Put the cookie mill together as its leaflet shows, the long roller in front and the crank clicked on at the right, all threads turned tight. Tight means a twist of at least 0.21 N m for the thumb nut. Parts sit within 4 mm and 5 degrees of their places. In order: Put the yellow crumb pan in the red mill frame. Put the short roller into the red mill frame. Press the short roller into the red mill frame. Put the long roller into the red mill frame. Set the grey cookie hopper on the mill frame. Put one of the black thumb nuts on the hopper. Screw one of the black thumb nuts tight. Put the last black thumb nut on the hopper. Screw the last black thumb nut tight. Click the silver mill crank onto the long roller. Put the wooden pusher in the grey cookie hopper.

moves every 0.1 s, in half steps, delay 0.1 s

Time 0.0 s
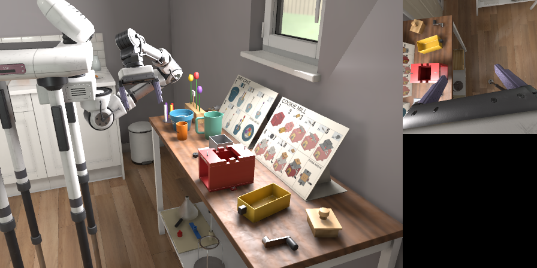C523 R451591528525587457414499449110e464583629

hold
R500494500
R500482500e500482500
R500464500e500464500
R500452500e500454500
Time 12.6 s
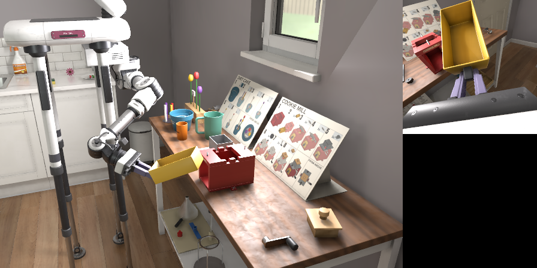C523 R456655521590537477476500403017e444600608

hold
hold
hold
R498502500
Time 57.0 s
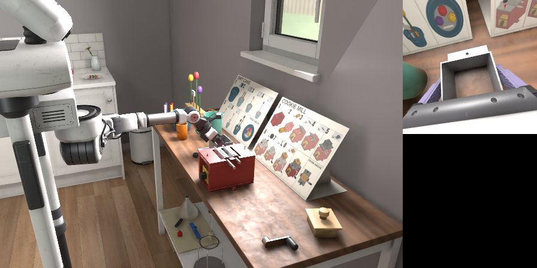C523 R526673622563574523535500406110e407624568

R500500500
hold
R500500500500500500460
R500500500500500500460
R500500500500500500460
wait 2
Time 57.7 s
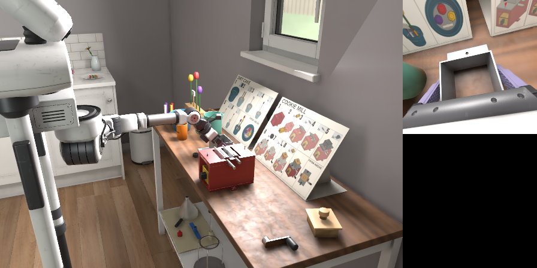C523 R526673622563574523535500406104e408624568

R500500500500500500460
R500500500500500500490
R500500500500500500490
R500500500500500500490
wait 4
R500476498
R499450496
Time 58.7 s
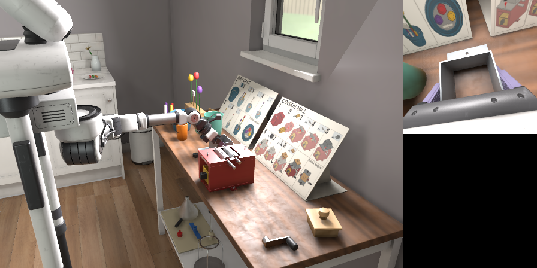C523 R526673622563574523535500406098e407624568

R498428484
R497420466
R495420450
R492426436
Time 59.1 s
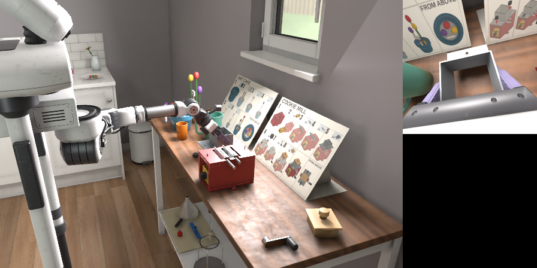C523 R526658617563574523535500406098e403615569

R492430428500500500500
R492432426
R493434424e479468498
R492440420e484474500
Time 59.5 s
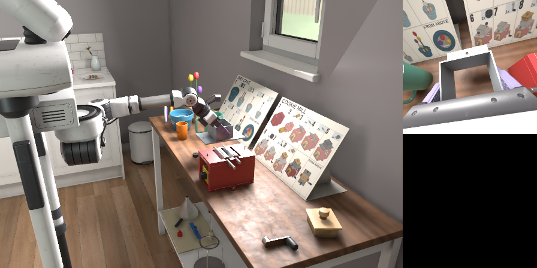C523 R524643602563574524535500406098e398607569

R493448413498500500500e483474498
R493458411e485468497
R492474410e491476498
R493486413
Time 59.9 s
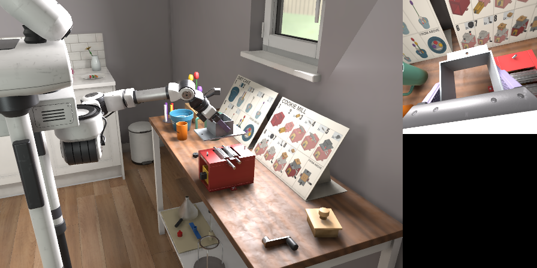C523 R522633586563574524536499407098e395602569

R493494430
R495500450
R498502472
hold
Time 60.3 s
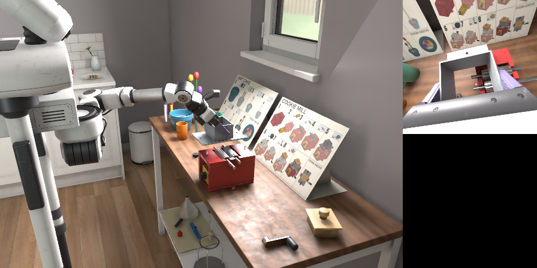C523 R521632570563574523535499407098e395600569

hold
hold
R508500482
R518502461
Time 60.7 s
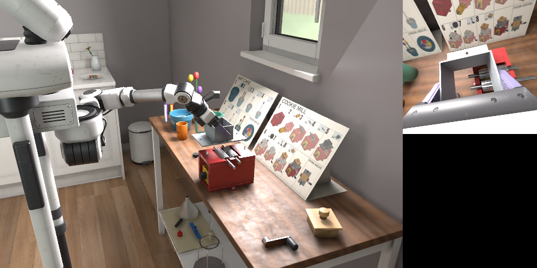C523 R522632568563574523535499407098e395600569

R525504447
R525506447
R523508454
R517512466
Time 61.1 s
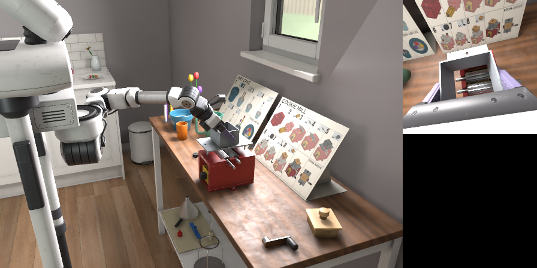C523 R527633557563574523535499406098e403599570

R510516479498500498500
R502518491
R500518498
R500516500
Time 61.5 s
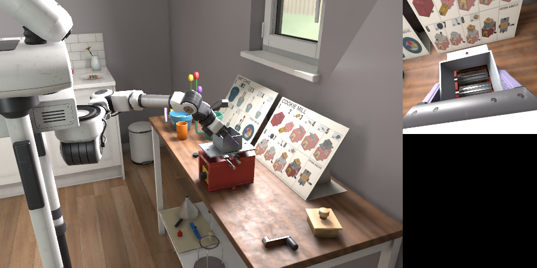C523 R528637555563574522535498407098e404601570

hold
hold
hold
R500506500
R500514500
